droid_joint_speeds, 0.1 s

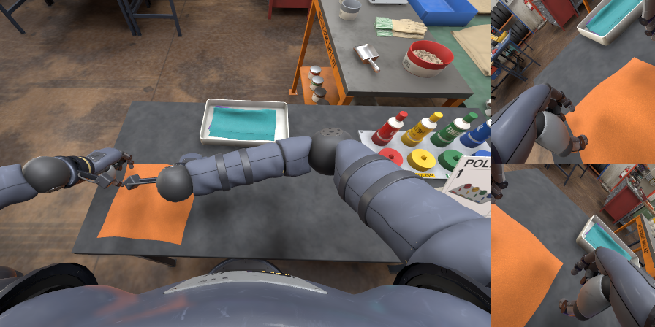R joints 60 -6 -99 95 24 -95 100, 395 154 929, 0 0 -100, 100 4 0, 29, tips 15 16 124, 15 77 126, 6 44 74, -10 40 66, -21 39 59. L joints 32 87 -69 121 32 -31 53, 413 362 927, 1 -1 -100, -98 20 -1, 29, tips 15 -16 125, 15 -77 126, 6 -44 74, -10 -40 66, -22 -40 59. Torso joints 810. Base. Head 0 60. Camera 117 0 1505, 50 0 -87, 0 -100 0

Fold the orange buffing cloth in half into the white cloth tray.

[-0.60, -0.23, 0.11, -0.24, -0.58, -0.14, -0.20, 0.70, 0.000, 0.000, 0.000, 0.000, 0.000, 0.000, 0.000, 0.000, 0.000, 0.000, 0.000, 0.000, 0.000, 0.000, 0.000, -0.28, 0.21, -0.22, -0.06, -0.85, 0.43, 0.72, 0.70, 0.000, 0.000, 0.000, 0.000, 0.000, 0.000, 0.000, 0.000, 0.000, 0.000, 0.000, 0.000, 0.000, 0.000, 0.000, -0.005, 0.000, 0.000, 0.00, 0.00, 0.00]
